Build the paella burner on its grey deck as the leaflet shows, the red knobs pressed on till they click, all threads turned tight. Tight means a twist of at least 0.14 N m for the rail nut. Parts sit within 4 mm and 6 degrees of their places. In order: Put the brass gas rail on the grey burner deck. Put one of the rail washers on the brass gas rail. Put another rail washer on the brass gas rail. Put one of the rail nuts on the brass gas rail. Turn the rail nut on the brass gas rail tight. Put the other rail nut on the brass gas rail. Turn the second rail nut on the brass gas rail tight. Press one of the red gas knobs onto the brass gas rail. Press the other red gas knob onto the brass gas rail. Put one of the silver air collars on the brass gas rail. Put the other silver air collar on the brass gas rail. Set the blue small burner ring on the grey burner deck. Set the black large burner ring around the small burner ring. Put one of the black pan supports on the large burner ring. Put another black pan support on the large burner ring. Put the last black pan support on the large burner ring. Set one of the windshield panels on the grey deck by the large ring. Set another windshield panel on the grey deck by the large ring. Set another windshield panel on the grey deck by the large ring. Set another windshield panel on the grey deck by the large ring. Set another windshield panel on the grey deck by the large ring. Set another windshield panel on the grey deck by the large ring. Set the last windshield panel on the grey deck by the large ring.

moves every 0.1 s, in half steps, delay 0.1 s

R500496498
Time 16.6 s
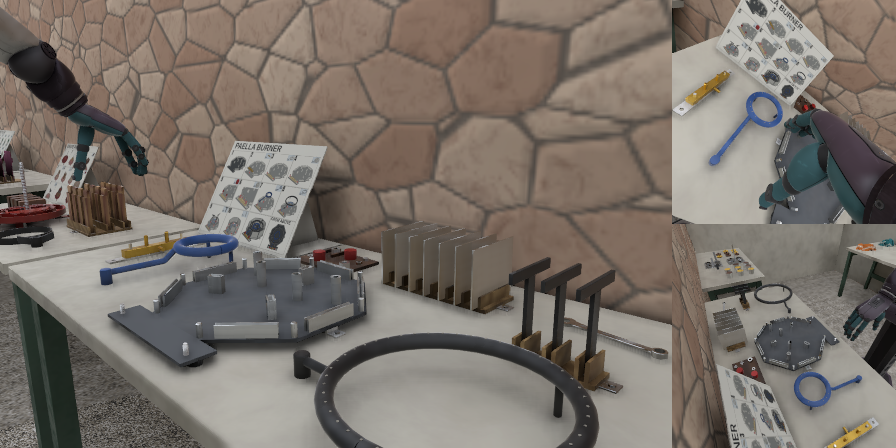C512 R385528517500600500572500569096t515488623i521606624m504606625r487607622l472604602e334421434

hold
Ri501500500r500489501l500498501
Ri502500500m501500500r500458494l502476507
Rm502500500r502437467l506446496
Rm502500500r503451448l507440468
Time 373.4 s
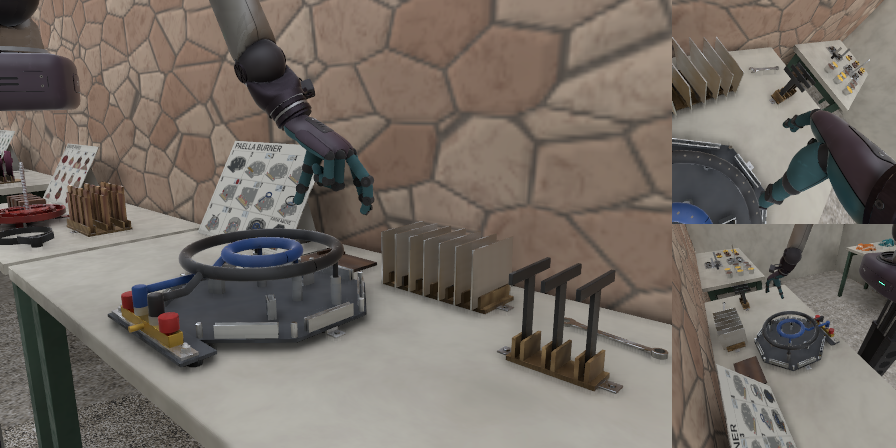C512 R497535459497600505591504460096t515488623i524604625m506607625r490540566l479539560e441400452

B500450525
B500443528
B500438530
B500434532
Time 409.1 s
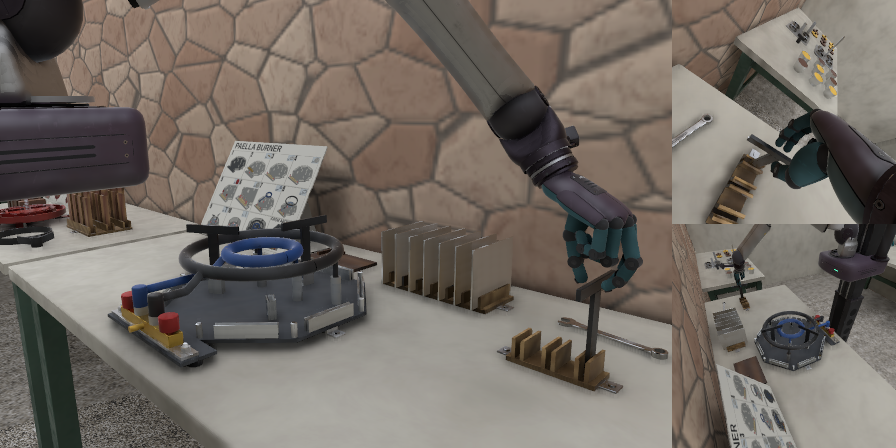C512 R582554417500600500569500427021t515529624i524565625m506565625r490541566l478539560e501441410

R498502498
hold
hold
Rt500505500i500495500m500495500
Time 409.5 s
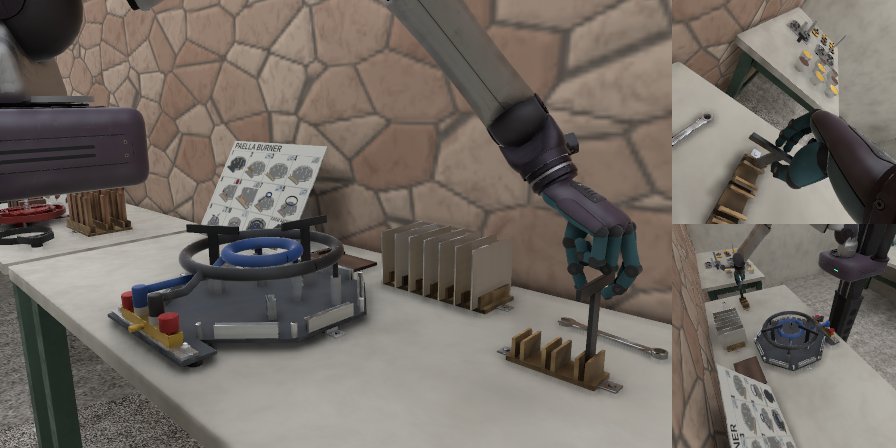C512 R582555417500600500569500427021t515529624i524565625m506565625r490541566l478539560e501442410

hold
Rt500505500i500495500m500495500
Rt500505500i500495500m500495500
Rt500504500i500495500m500495500
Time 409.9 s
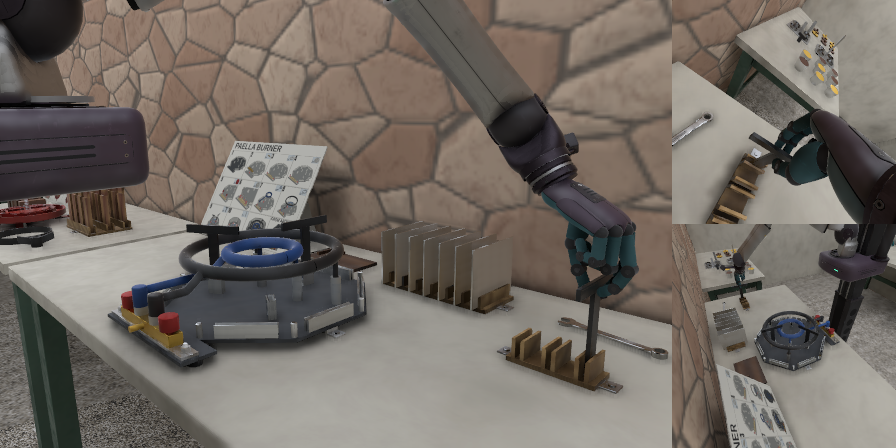C512 R582555417500600500569500427010t515534624i524559625m506559626r490541566l478539560e501442410

Rt500505500i500495500m500494500
Rt500505500i500495500m500494500
Rt500501499i500497500m500499499
Rt500509496i499497498m500496497r500500499l501500499
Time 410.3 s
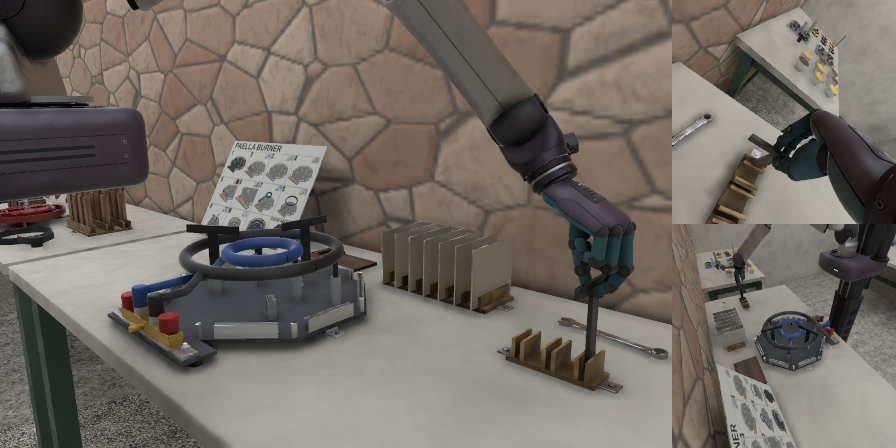C512 R582555417500600500569500427003t515536625i524554626m506554627r490541566l478539560e501442410

Rt501517494i498494497m499493496r500500497l501500497
R498494500t502521492i498492496m499491495
R498478500r500500497l501500497
R498460500i498491496r500500497l501501497
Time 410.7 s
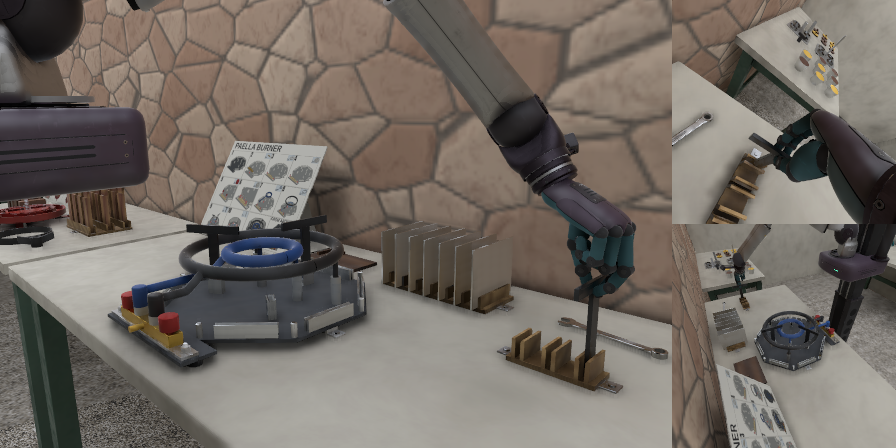C512 R582555417500600500569500427001t515538624i524554625m506554625r490541563l479539557e501442410

R498440500
R494428501r500500497l500500498
R481428506500496500500l500500498
R461432516500490500500r500501497e466432503
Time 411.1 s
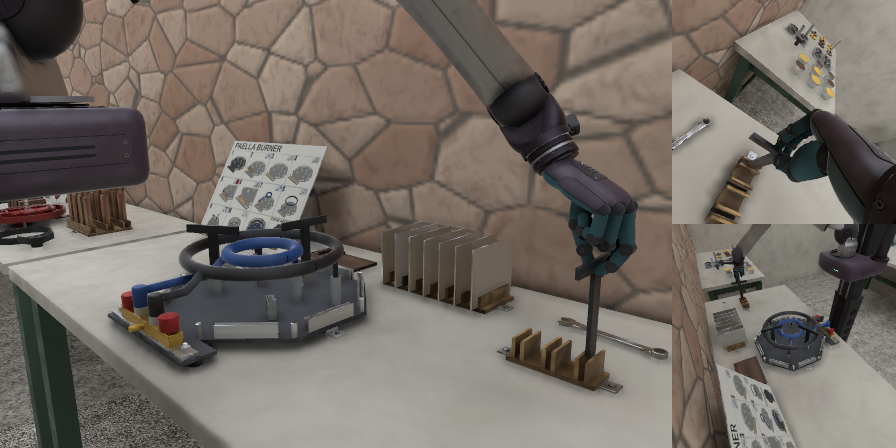C512 R582547417500600500569500427001t515538624i523554625m506554625r490540560l479539554e500437409

R429436531500480500500
R398436545500474500500r500501498l500501499
R373434555500468500500
R359432559500464500500
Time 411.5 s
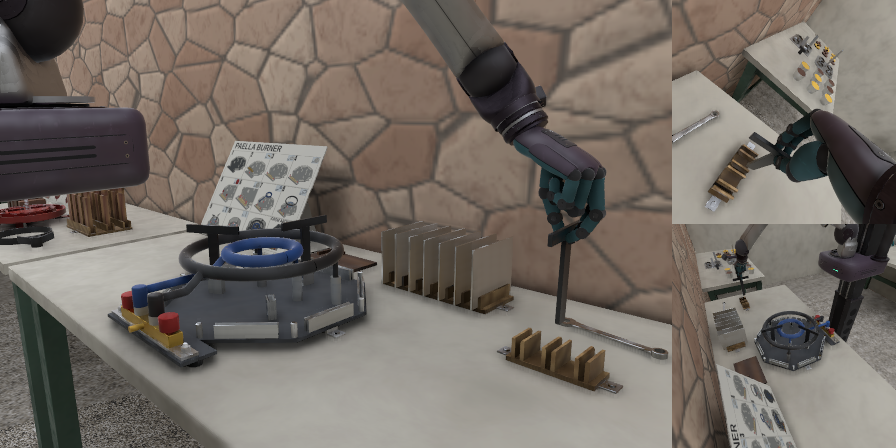C512 R571538422500600500576500435001t515539624i523554625m506554625r490541557l479540552e493425410

R354432561500462500500r500501499l500501499
R352434564498460500500
R350440564498460500500
R348446566500460500500
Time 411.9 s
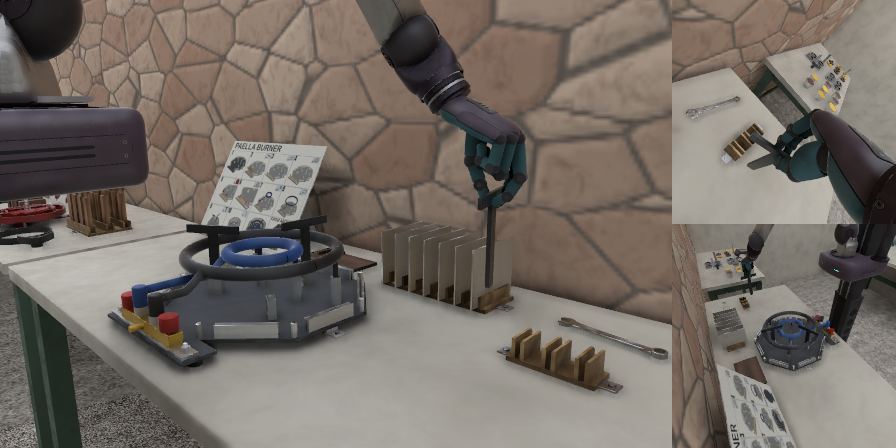C512 R549527432501600500588499452001t515539624i523554625m506554625r490542556l478541551e479408412

R346454566500460500500
R346462566500460500500
R344470564500460500500
R344478566500458500500
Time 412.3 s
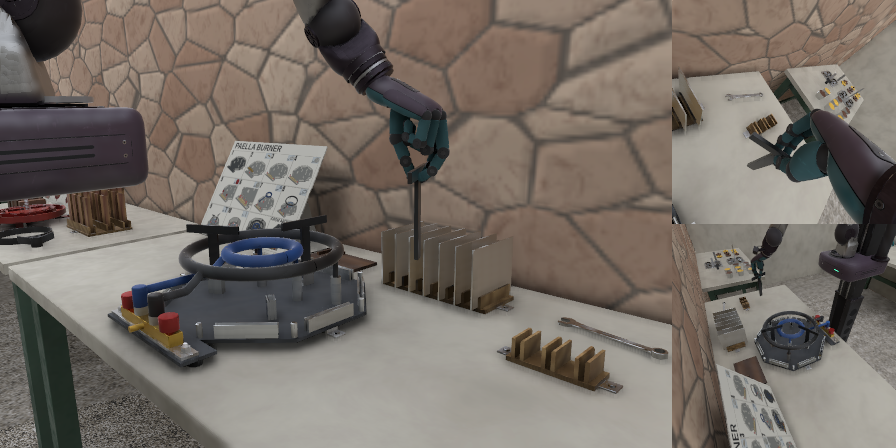C512 R525521443502600499596498472001t515539624i523554625m506554625r490542556l478541551e464397413

R344488566500458500500
R344494566500458500500
R344502566500458500500
R344506564500458500500
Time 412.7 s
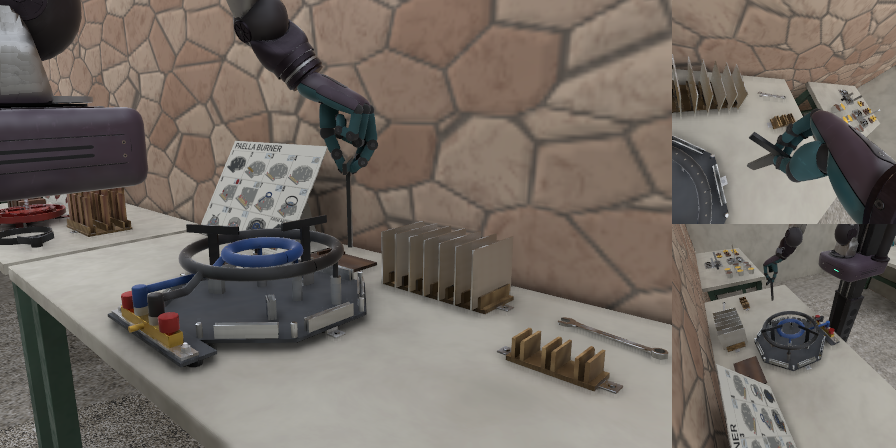C512 R500519454503600500600497494001t515539624i523554625m506554625r490542556l478541551e452391414

R348514564500460500500
R359522559500462498500
R386546546502470500500
R419568532502478500500
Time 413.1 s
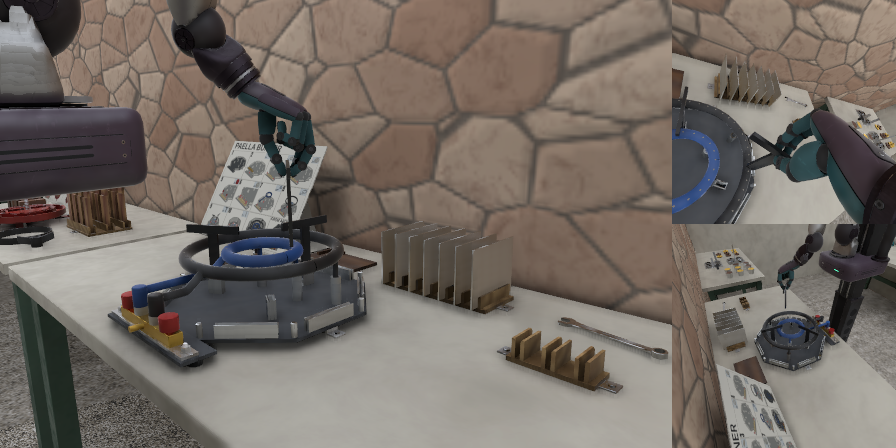C512 R477522464504600500599496516001t515539624i523554625m506554625r490542556l478541551e447391419

R451574517
R477566508
R490542501
hold
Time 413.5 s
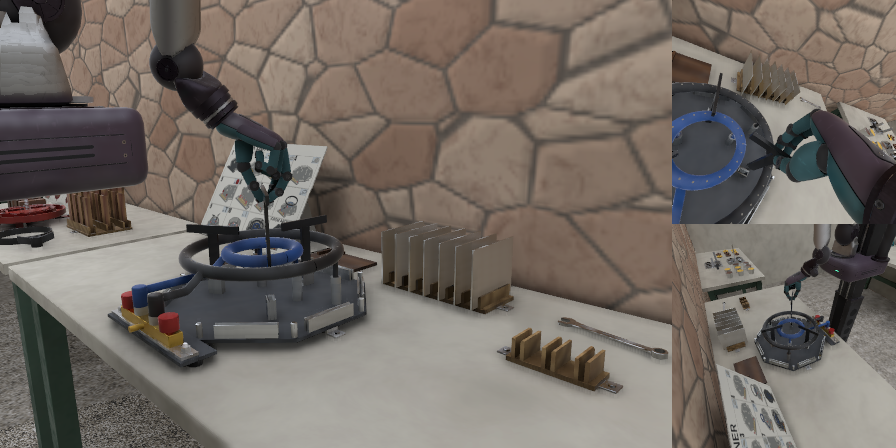C512 R469533468504600501597496523001t515539624i523554625m506554625r490542556l478541551e453398432

hold
hold
hold
R502496498
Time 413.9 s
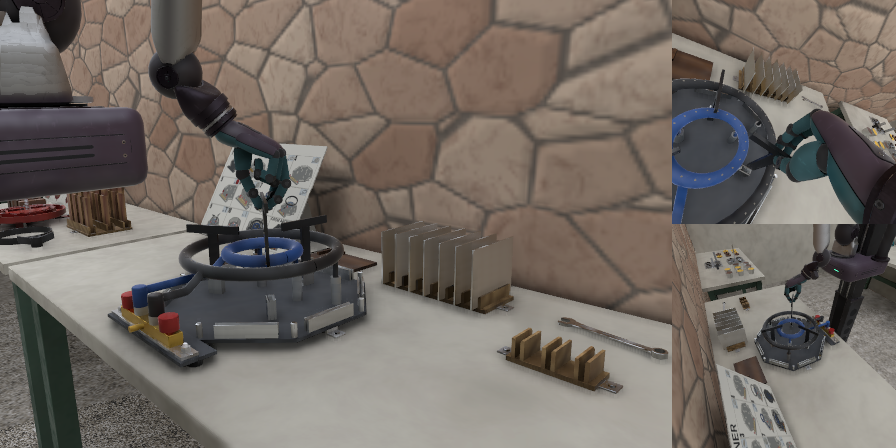C512 R469535468503600501597496523001t515539624i523554625m506554625r490542556l478541551e455401435

hold
hold
R502496496
R504496496
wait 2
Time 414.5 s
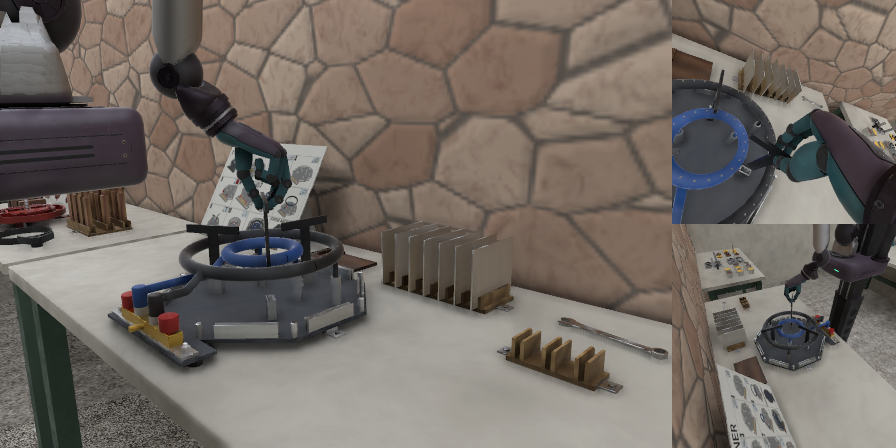C512 R469535468503600501597496523001t515539624i523554625m506554625r490542556l478541551e456401435

hold
R500496496
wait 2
R500508496500498500500
R500520496500496502500
R500536496500494502500
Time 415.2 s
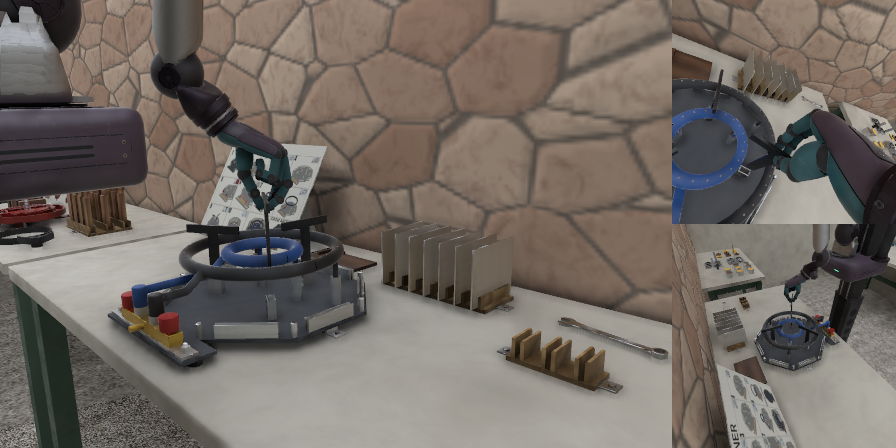C512 R469535467503600501597496523001t515539624i523554625m506554625r490542556l478541551e456401435

R502544496500494504500
R500542496500496502500
R500536496
R500528496
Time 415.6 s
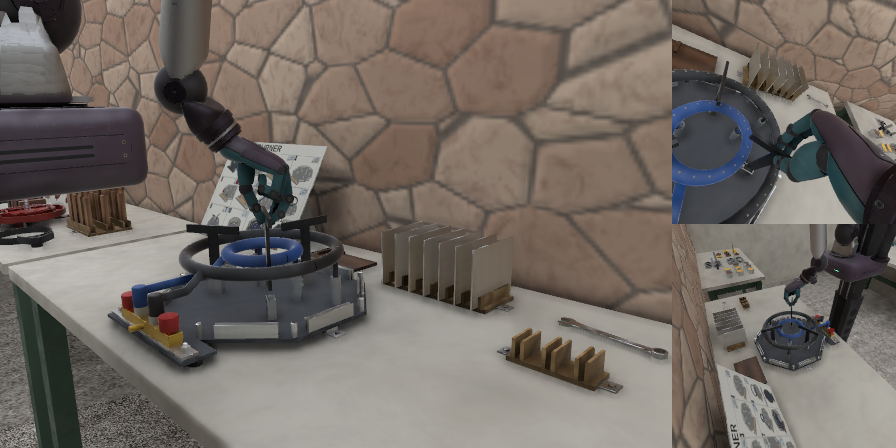C512 R470542467502600501597498526001t515539624i523554625m506554625r490542556l478541551e460407439

R500526498
R500528498
R500534498
R500536496
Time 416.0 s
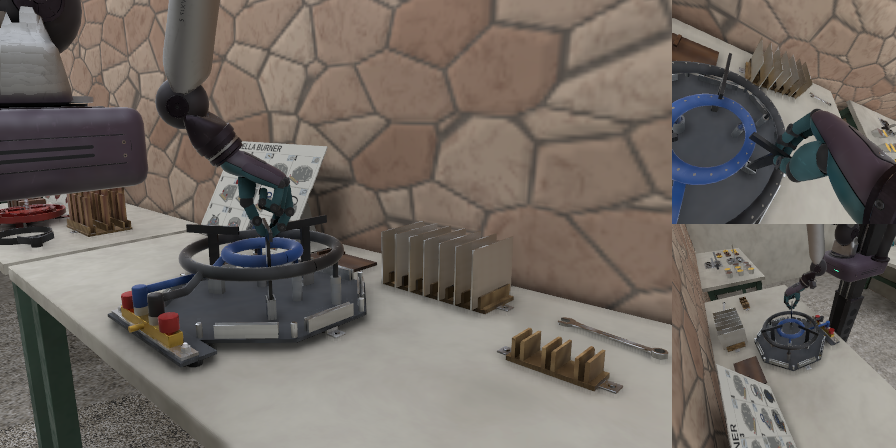C512 R470547467502600501596498526001t515539624i523555625m506554625r490542556l478541551e463412443

R500532496
R500520496
hold
hold
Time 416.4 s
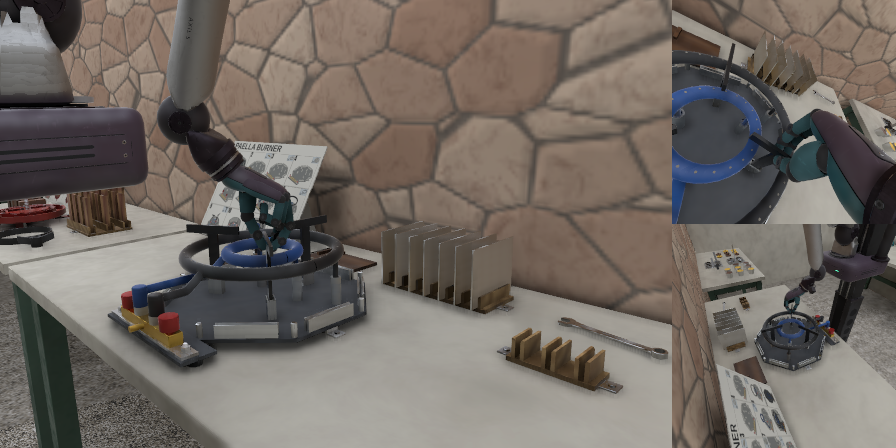C512 R470553467502600501596498526001t515539624i523555625m506554625r490542556l478541551e466418447

hold
R500496498
hold
Rt501514495i499493497m500493497
Rt500505498i500498499m500498499
Rt500499500i500501500m500501500
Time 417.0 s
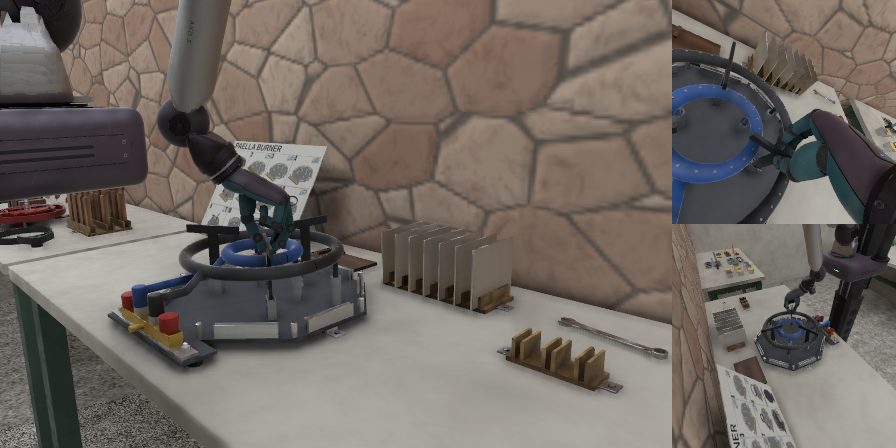C512 R469553467502600501596498526001t515538624i523555625m506554625r490542556l478541551e466418448

Rt500497500i500503500m500503500
Rt500495500i500505500m500505500
R500498496t500491500i500509500m500510500r500500503l500500503
Rt500494500i500507500m500507500r500499504l500499503
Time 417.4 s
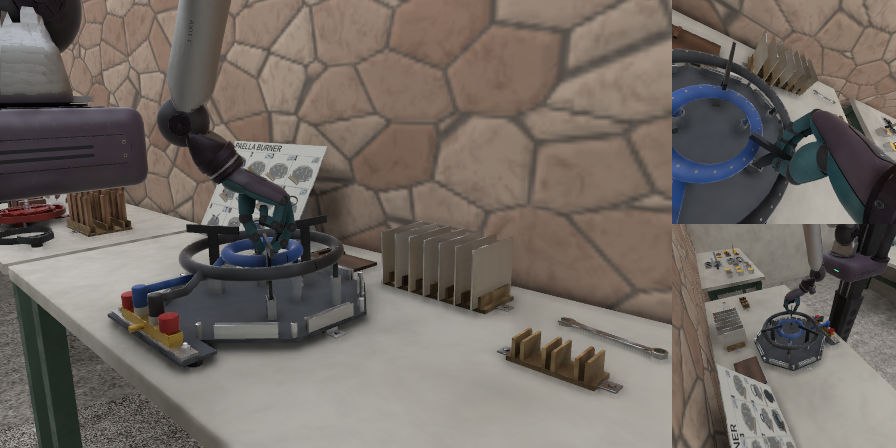C512 R469553467502600501596498526010t515534624i524559625m507559625r490542556l478541551e466418448

Rr500500505l501498506
R500494498r500499504l500499504
R500478498r500500503l500500503
R502460498l500500502
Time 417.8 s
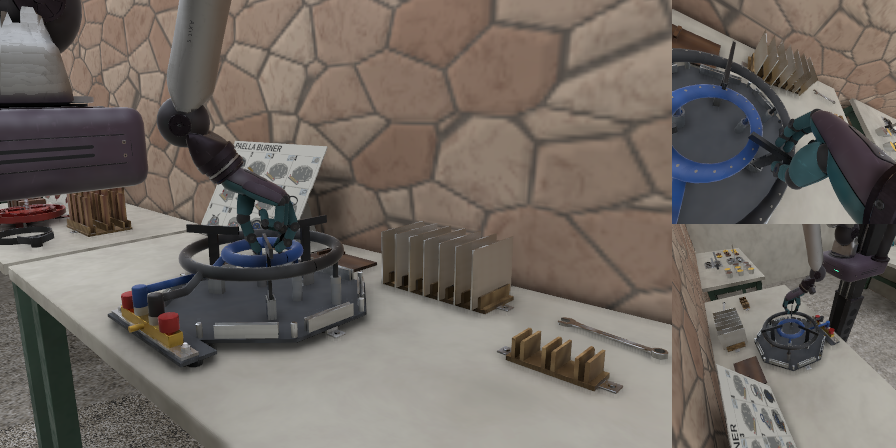C512 R470553467502600501596498526021t515529624i524565625m507565625r490541562l478540557e466418448

R511452493500504500500r500500502
R529452485500510500500
R561452472500522500500l501500501e498452440
R592450458500534502500r500499501
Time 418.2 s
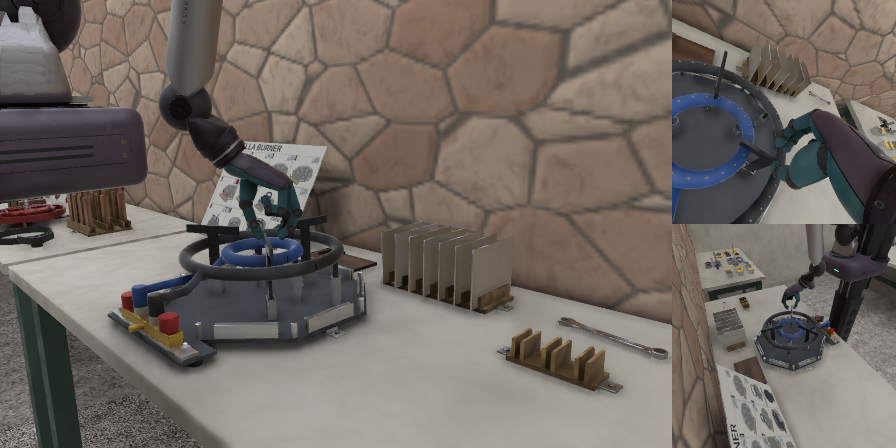C512 R472547466502600501597498524021t515529624i524565625m507565625r490541564l478540558e464412443

R621446447500544502500
R637442440500550500500r500499501
R635444440500548500500
R621450447500544500500
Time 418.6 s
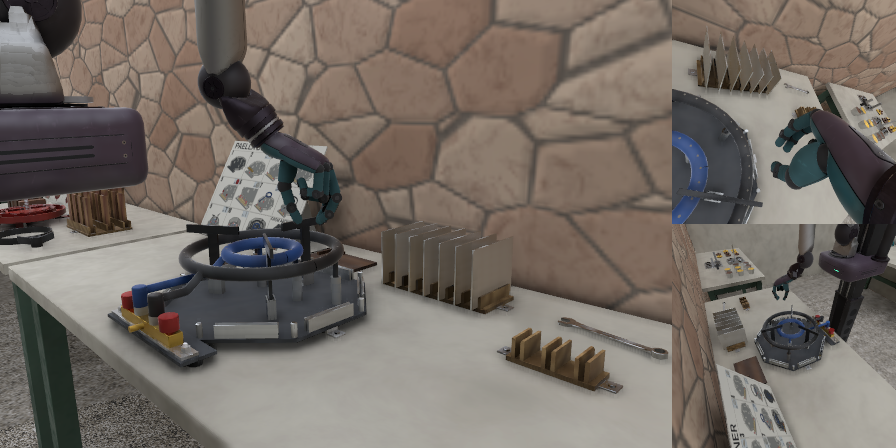C512 R490539458501600500600499501021t515529624i524565625m507565625r490540566l479540559e464404432

R592464458500532500500
R561480472500522500500
R532492483500512500500
hold
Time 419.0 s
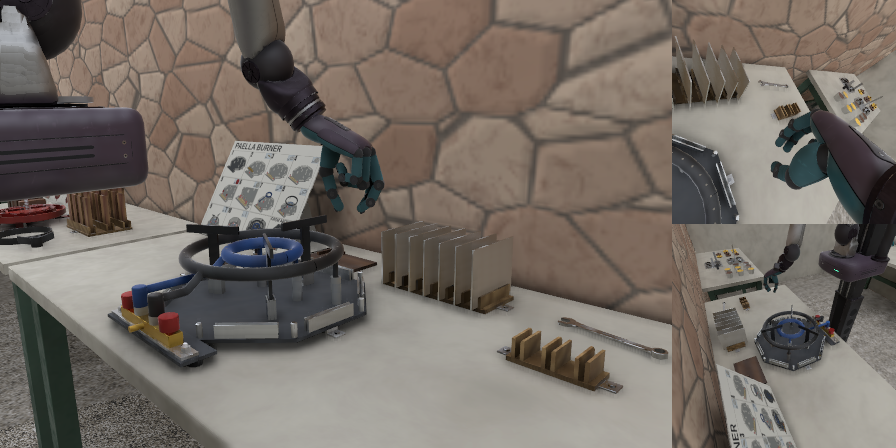C512 R505534452501600500599499483021t515529624i524565625m507565625r490540566l479540559e463400425

hold
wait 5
R498498500
hold
hold
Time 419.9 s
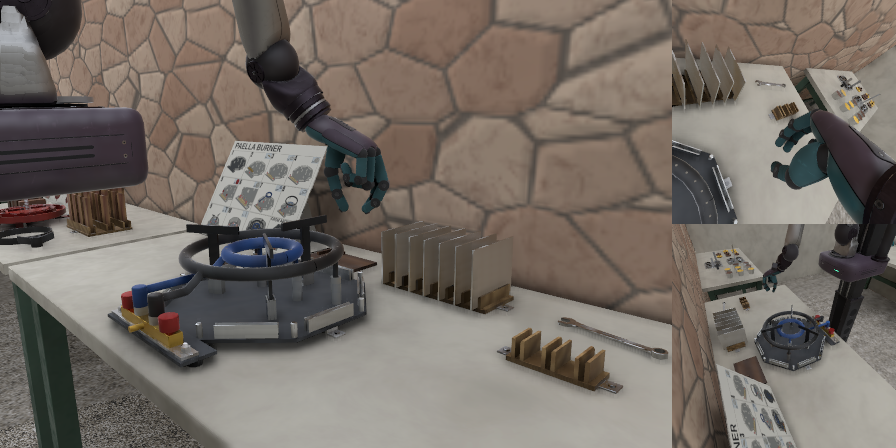C512 R506534452501600500598499482021t515529624i524565625m507565625r490540566l479540559e464400424

hold
hold
B501503502
B505511509
B511523519
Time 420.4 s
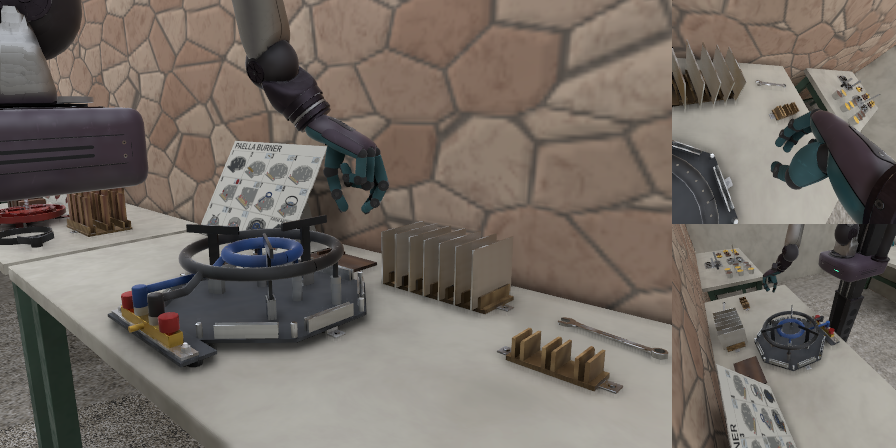C512 R505534452501600500598499482021t515529624i524565625m507565625r490540566l479540559e464401425

B516536528
B520546536
B523553542
B525557546
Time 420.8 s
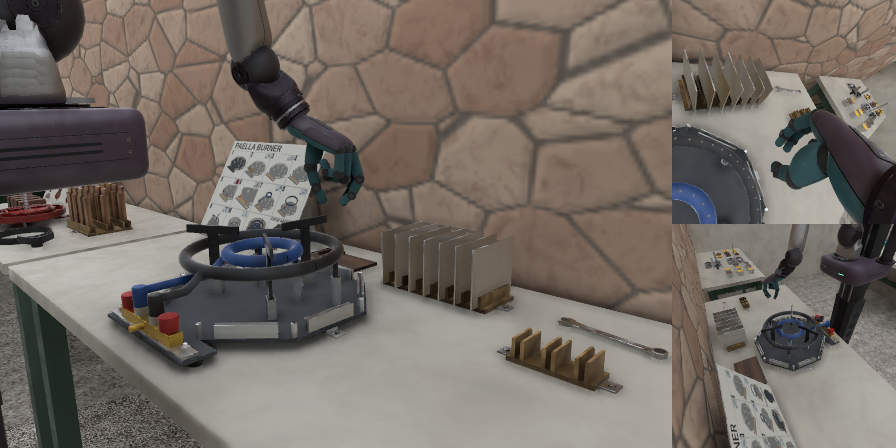C512 R495534474501600500599499489021t515529624i524565625m507565625r490540566l479540559e455401443

B525558546
R498496496 B524557545
B522552542
B519545537
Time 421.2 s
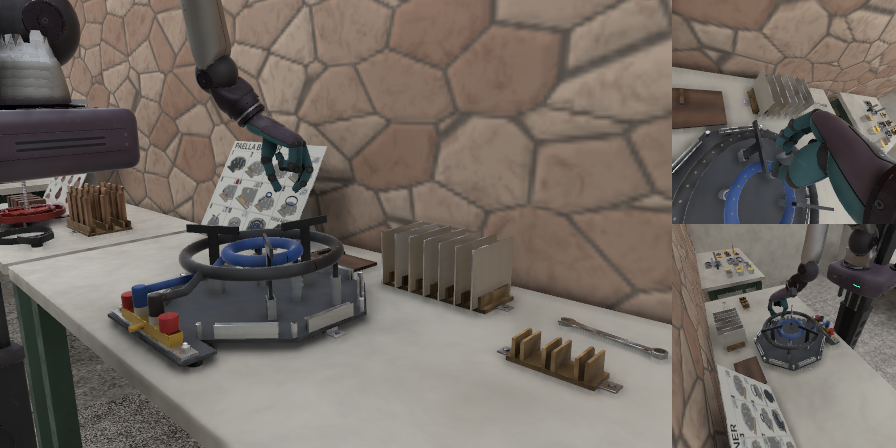C512 R471534510501600500600499503021t515529624i524565625m507565625r490540566l479540559e436401474

B516535529
B511524519
B505512509
hold
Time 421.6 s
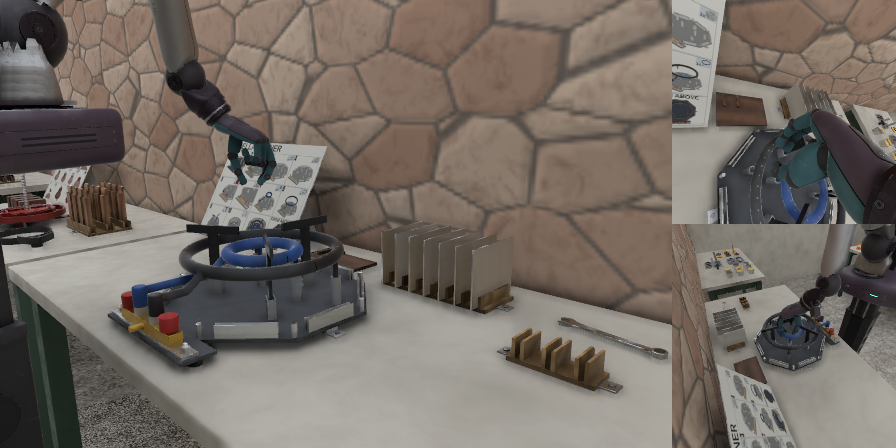C512 R453534531501600500599499512021t515529624i524565625m507565625r490540566l479540559e422400492

hold
hold
hold
hold
